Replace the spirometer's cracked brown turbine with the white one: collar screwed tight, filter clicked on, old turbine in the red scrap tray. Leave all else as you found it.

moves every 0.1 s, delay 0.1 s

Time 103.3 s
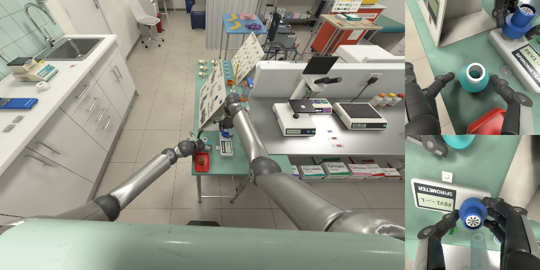C554 R536673383501600498473502596048t500468645i523527646m500534647r477522645e551612295 L503682371539571560584499446065t500542645i523397629m500459647r477397629e421629270

Rt500497500i500502499m500502500r500504500 Lt500491500m500505500
Rt500493500i500508500m500506500r500511501 Lt500499500m500501500
Rt500490500i500513500m500510499r500515501 Lt500496499i500501501m500508498r500501501
R500493499t500489500i500514501m500510500r500516501 Lt500491498i500506505m500519496r500506505
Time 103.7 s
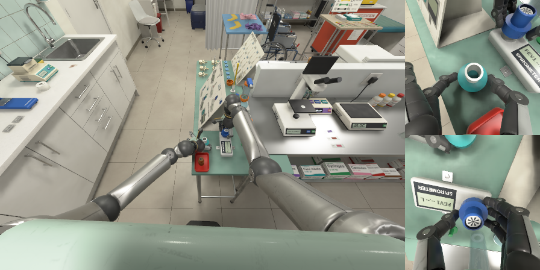C554 R536674383501600498472502596053t500465645i523530646m500536647r477526645e551612295 L503682371539571560584499446053t500536645i523397629m500465647r477397629e421629270

R500485499t500493500i500509501m500506500 Lt500485496m500525493
R501478498m500501500 Li500506505m500523494r500506505
R501473498i500501500r500503500 Lt500483496i500506505m500524493r500506505
R503470498501499500500 Li500506505r500506505
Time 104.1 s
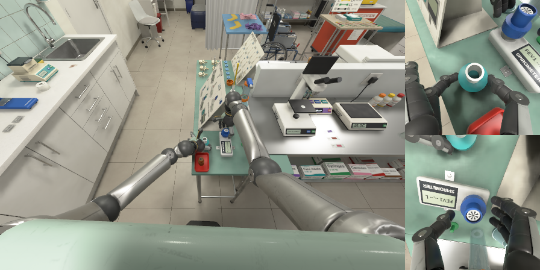C554 R536668383501600498472502596070t500456645i523543647m500545647r477541646e551612294 L503682371539571559584499446050t500536645i523403634m500468646r477403634e421629269

R507469498502498499500m500499500 L500498499i500507505r500507505
R514469495503495498500 L500493499i500507504r500507504
R521470494504493497500 L501486499
R531476492506490495500 L503477500500499500500i500505503r500505503
